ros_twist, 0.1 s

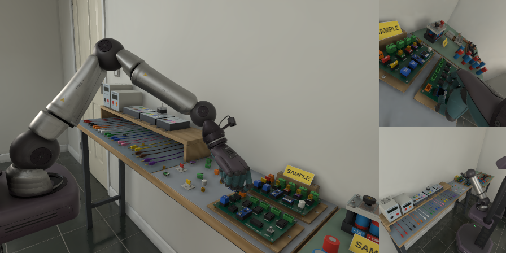R 479 -367 43, 9 1 -100, 2 -100 -1, 8, tips 18 31 107, 18 63 108, 7 44 64, -10 42 57, -22 41 52. Base. Camera -24 -720 375, 65 72 -24, 75 -66 6

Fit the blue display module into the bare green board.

twist: {linear: {x: -0.088, y: -0.200, z: 0.006}, angular: {x: 0.00, y: 0.00, z: 0.00}}
gripper: {position: 0.000}
thumb: {thumb_x: 0.000, thumb_y: 0.000, thumb_z: 0.000}
index: {index_x: 0.000, index_y: 0.000, index_z: 0.000}
middle: {middle_x: 0.000, middle_y: 0.000, middle_z: 0.000}
ring: {ring_x: 0.000, ring_y: 0.000, ring_z: 0.000}
little: {little_x: 0.000, little_y: 0.000, little_z: 0.000}
cmd_vel: {linear: {x: 0.000, y: 0.000}, angular: {z: 0.00}}
